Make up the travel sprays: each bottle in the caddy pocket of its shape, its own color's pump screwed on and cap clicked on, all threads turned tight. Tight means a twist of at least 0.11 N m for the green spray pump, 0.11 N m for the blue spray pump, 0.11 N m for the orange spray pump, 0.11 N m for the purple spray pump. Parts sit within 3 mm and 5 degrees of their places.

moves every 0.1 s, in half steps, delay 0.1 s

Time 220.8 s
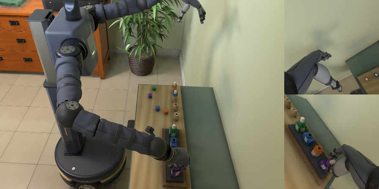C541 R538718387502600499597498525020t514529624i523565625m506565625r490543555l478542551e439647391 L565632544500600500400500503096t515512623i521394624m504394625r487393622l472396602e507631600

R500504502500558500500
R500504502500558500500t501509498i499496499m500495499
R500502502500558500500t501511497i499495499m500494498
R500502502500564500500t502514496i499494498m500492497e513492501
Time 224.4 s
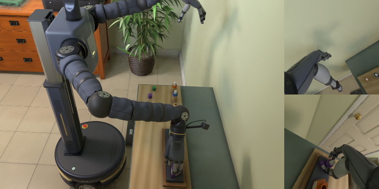C541 R539718387499600500500500400032t515523624i524571625m507571625r490540565l478540558e461645399 L565632544500600500400500503096t515512623i521394624m504394625r487393622l472396602e507631601

R500500500500414498500l501500501
R500500502502414500500l501499501
R498500500502416500500
R498500498500416498500
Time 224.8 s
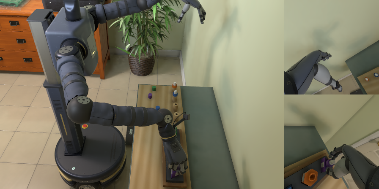C541 R539718387499600500561501421032t515523624i524571625m507571625r490540566l479539559e445645393 L565632544500600500400500503096t515512623i521394624m504394625r487393622l472396602e507631601

R500500498500420500500
R500500498502428500500
R500500498502434500500
R500500498500436500500
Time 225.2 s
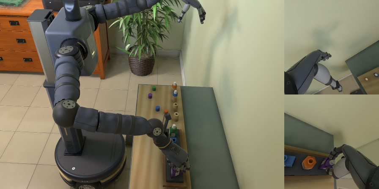C541 R538718387499600500595501468032t515523624i524571625m507571625r490540566l479539559e438646391 L565632544500600500400500503096t515512623i521394624m504394625r487393622l472396602e507631601

R500498498500438500500
R500498498500440500500
R500500500500438500500
R500500502500436500500
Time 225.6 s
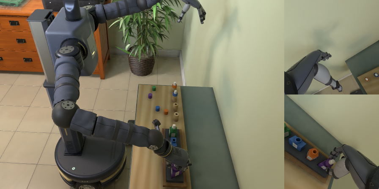C541 R538718387499600500600501508032t515523624i524571625m507571625r490540566l479539559e439647392 L565632544500600500400500503096t515512623i521394624m504394625r487393622l472396602e507631601

R502500502502442498500t500504500i500496500m500495500
R502500502502452498500
R500500502500466500500t500504500m500495500
Rt500504500i500496500m500497500
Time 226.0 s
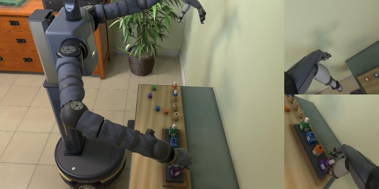C541 R539718387500600500586500552025t515526624i524567625m507566625r490540566l479539559e447649394 L565632544500600500400500503096t515512623i521394624m504394625r487393622l472396602e507631601

Ri499499500
R498498498t501513497i499494499m499494498r500500498l500500498
Rt503524492i498489497m499489495r500500497
R500500500500508500500m499489495l501500497
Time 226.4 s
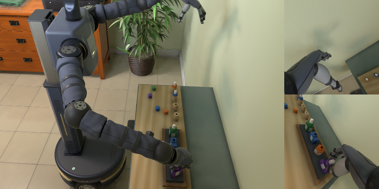C541 R538718387500600500584500555020t515530624i524565625m506564625r490540565l479539558e448649394 L565632544500600500400500503096t515512623i521394624m504394625r487393622l472396602e507631601

R500500500500524500500t502521493i499488497m500488496r500500497
R498500500500540500500t501518494i499489497m500490496r500500497l501501497
R498500500498554500500t501516495i499490497m500491497
R498500500498562500500t501512497i498494499m500494498r500500497l500500498
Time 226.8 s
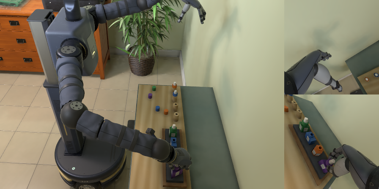C541 R538718387499600500594501535019t515530624i524564625m506563625r490540561l479540555e442648392 L565632544500600500400500503096t515512623i521394624m504394625r487393622l472396602e507631601

R498500500500564500500t501510497i498495498m500495498l500500498
R500500500502562500500t502508498i499496499r500501497l500500498
R500500502500562500500t501507498i499497499m500496499l500501498
R498500502500564500500
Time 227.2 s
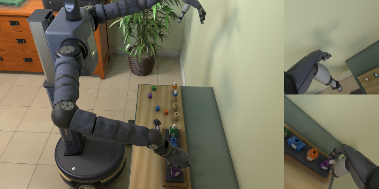C541 R538718387499600500599501488020t514529624i524564625m506563625r491541558l479540553e438647391 L565632544500600500400500503096t515512623i521394624m504394625r487393622l472396602e507631601

R500500500500566500500r499501499l500501499e513494501
R500500500500570500500t502508498i500496499l500501499
R500500500498580500500t502509498m500495498r499501499
R500500502500586500500r500501499e554494513 Le500500498
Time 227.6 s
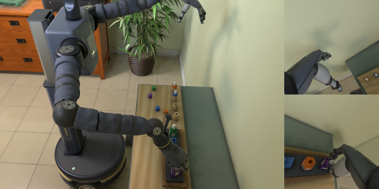C541 R538718387500600500580501440020t514529624i524565625m506564625r490542557l478541551e442647392 L565632544500600500400500503096t515512623i521394624m504394625r487393622l472396602e507631601

R502500502500586500500i499496499
R502498500500586500500r500501499
R500500502500586502500
R500500502500586502500e575498535
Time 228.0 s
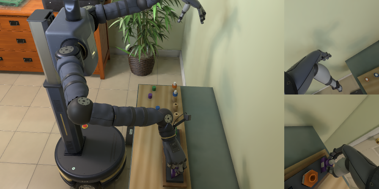C541 R538718387501600500527500404020t515529624i524565625m506564625r490543556l478541551e457646397 L565632544500600500400500503096t515512623i521394624m504394625r487393622l472396602e507631601

R500500502500586502500
R500498502500586502500
R500500502500586500500
R502500502500586500500e570512550
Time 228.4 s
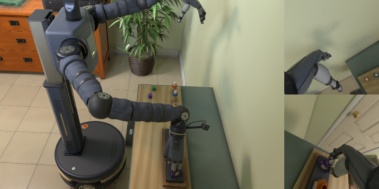C541 R538718387500600500463500407020t515529624i524565625m506564625r490543556l478541551e472648406 L565632544500600500400500503096t515512623i521394624m504394625r487393622l472396602e507631601

R500500502500586500500
R502498502500576500500
R500500502500558500500
R500500500500540500500t501505499i500498499m500498499
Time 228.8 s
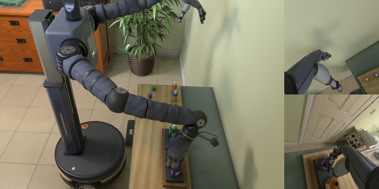C541 R539718388500600500417500445020t515529624i524565625m506563625r490543556l478541551e484652417 L565632544500600500400500503096t515512623i521394624m504394625r487393622l472396602e507631601

R500500500500522500500t499500500i500499500m500499500
Rt500498500i500502500m500501500
Rt500497500i500503500m500503500
R500500498500500500500t501497500i500504500m500504500
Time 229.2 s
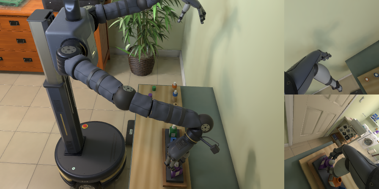C541 R539718388500600500410500457023t514527624i524566625m506565625r490543556l478541551e487653419 L565632544500600500400500503096t515512623i521394624m504394625r487393622l472396602e507631601

Rt500497500i500504500m500504500
Rm500504500r500500501
Rt500498500r500497503l501498503
R498500500500490500500r500498506l500498505
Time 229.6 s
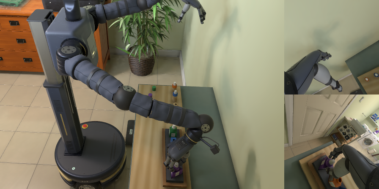C541 R539718388500600500409500458031t514524624i524570625m507570625r490542556l478541551e487653420 L565632544500600500400500503096t515512623i521394624m504394625r487393622l472396602e507631601

R498500500500476500500r500499504l500499504
R500498498500456500500r500500503l500500502
R500498498500432500500r500500502l500500502e451470451
R498498500500420500500r500500502
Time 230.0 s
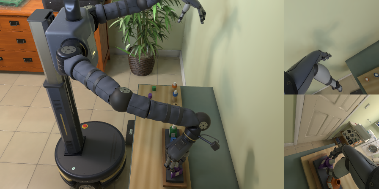C541 R539718387500600500423500436032t514523624i524570625m507571625r490540561l478540555e480649412 L565632544500600500400500503096t515512623i521394624m504394625r487393622l472396602e507631601

R498500500502416500500r500500502
R500500500502414500500r500500502l501500502
R498500500500414498500r500500502
R498498502500416498500r500500502
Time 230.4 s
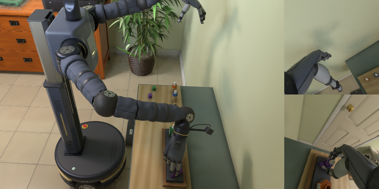C541 R539718387500600500479500402033t514523624i524570625m507571625r490540564l478539558e465646401 L565632544500600500400500503096t515512623i521394624m504394625r487393622l472396602e507631601

R498500502500416500500l500500501e430494468
R500500500500414500500
R500500500500414500500
R498500500500414500500
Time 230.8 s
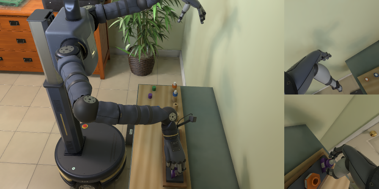C541 R538718387500600500543500410033t514523624i524570625m507571625r490540566l478539559e450646394 L565632544500600500400500503096t515512623i521394624m504394625r487393622l472396602e507631601

R498500500502414500500
R500500498502420500500
R500500498502426500500
R500500498502432500500
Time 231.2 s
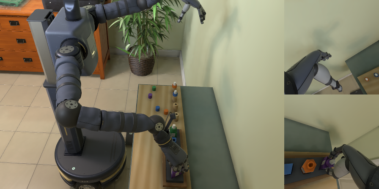C541 R538718388499600500588501453033t514523624i524570625m507571625r490540566l478539559e439647391 L565632544500600500400500503096t515512623i521394624m504394625r487393622l472396602e507631601

R500498498500436498500
R500498498500438498500
R500500498500440500500
R500500500500440500500e521498504 Le500498500
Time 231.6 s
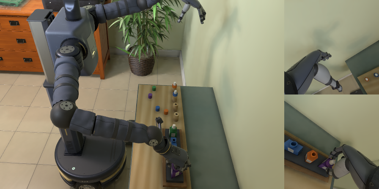C541 R538718387500600500600500494033t514523624i524570625m507571625r490540566l478539559e438647391 L565632544500600500400500503096t515512623i521394624m504394625r487393622l472396602e507631601

R500500500500438500500
R502498502500440498500t501505500i500496500m500495500
R500500502500450498500
R500500502500466500500t500505500i500496500m500495500
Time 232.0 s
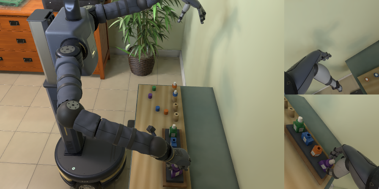C541 R538718387500600500591500542028t515525624i524568625m507568625r490540566l478539559e445648393 L565632544500600500400500503096t515512623i521394624m504394625r487393622l472396602e507631601

R500500502500484500500t500500499i500501500m500499500
Rt500508498i499497499m500496498
Rt501517495i499492498m499492497r500500497l501500497
Rt501514497i499493499m499493498
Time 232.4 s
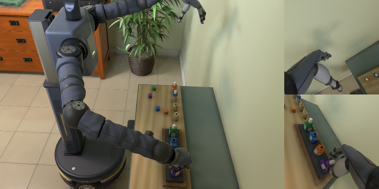C541 R538718387500600500585500552022t515529624i524566625m507565625r490540566l478539559e446649393 L565632544500600500400500503096t515512623i521394624m504394625r487393622l472396602e507631601

Rt501514496i499494498m500492497r500500497
R498498500500506500500t502517495i499492498m500491497r500500497l501500498
R498500500500522500500l500500498
R500500500500538500500t501516495r500500497l500500498
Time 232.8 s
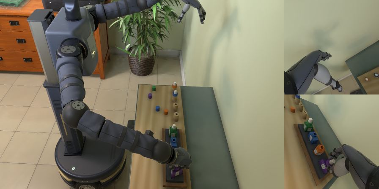C541 R538718387500600500588500548019t515530624i524565625m506565625r490540561l479539556e445648393 L565632544500600500400500503096t515512623i521394624m504394625r487393622l472396602e507631601

R498500500500552502500t501515496i499493498r500500497l500500498
R498500500500560502500t501512497i499494499m500493498l500501498
R500500500500562500500t502511497i499495499r500501498l500501498
R500500502500562500500t502511497i499496499m500494498r500501498
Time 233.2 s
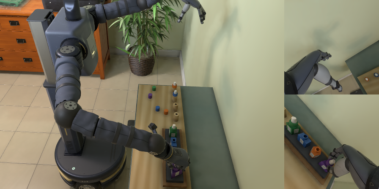C541 R538718387499600500599501510020t514530624i524564625m506565625r490540558l479540553e439647391 L565632544500600500400500503096t515512623i521394624m504394625r487393622l472396602e507631601

R498500502500562500500t502509498i499497499m500495498l500501499
R498500500500564500500r499501499l500501499
R500500500500568500500
R502500500500572500500t502510497i499496499m499494498r499501499
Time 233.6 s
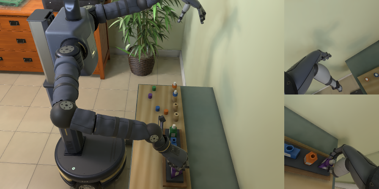C541 R538718388500600500593500463020t515529624i524565625m507565625r490541557l478541551e439647391 L565632544500600500400500503096t515512623i521394624m504394625r487393622l472396602e507631601

R502500500500580500500t502511497r500502499
R502500500500584500500
R500500500500586500500i499495499e565496517
R500500500500586500500t501512497m500494498
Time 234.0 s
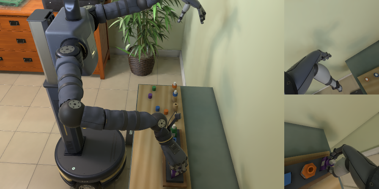C541 R538718387500600500556500417020t515530624i523565625m506565625r490543556l478541551e449647394 L565632544500600500400500503096t515512623i521394624m504394625r487393622l472396602e507630601

R500500500500586502500
R500500502500584502500e577502532
R500500502500584502500
R500500502500584500500t501508498i500496499m500495498
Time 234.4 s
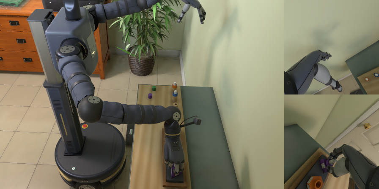C541 R538718387500600500494500400020t515530624i523565625m506565625r490543556l478541551e465647401 L565632544500600500400500503096t515512623i521394624m504394625r487393622l472396602e507631601

R500500502500584500500t501506498i500497499m500496498e571512544
R500500500500584502500m500496499
R502500500500584500500m500497499
R500500500500574500500t501508498m500496499
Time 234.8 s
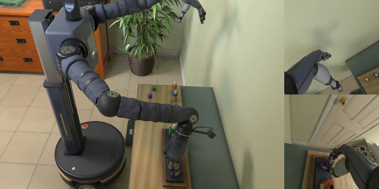C541 R538718387500600500435500424021t515529624i524565625m506565625r490543556l478541551e479651411 L565632544500600500400500503096t515512623i521394624m504394625r487393622l472396602e507631601

R500500500500558500500t501511497i499495499m500494498
R500500500500540500500t501505499i499498500m500497499
R498500500500522500500t500499500i500499500m499500500
Rt500498500i500502500m500502500
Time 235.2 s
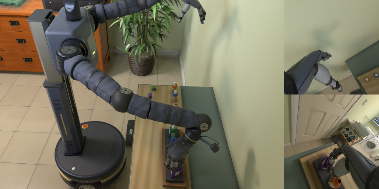C541 R538718388500600500410500456021t515529624i524565625m506565625r490543556l478541551e486654419 L565632544500600500400500503096t515512623i521394624m504394625r487393622l472396602e507631601

Rt500497500i500503500m500503500
R500500500500500500500t500496500i500504500m500504500
Ri500503500
Rm500503500r500500503l500499503
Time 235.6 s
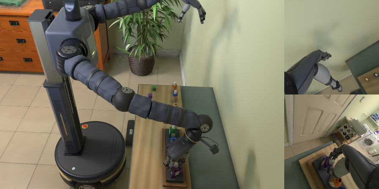C541 R538719388500600500410500457028t514525624i524568625m506568625r490543556l478541551e486654419 L565632544500600500400500503096t515512623i521394624m504394625r487393622l472396602e507631601

R500498498500492500500i500501500r500498506
R502498498500476500500t501499500i500501500m501501500r500499504l501497504
R502498498500454500500r500498505l501499504e470480466
R500498498500434500500r500499504
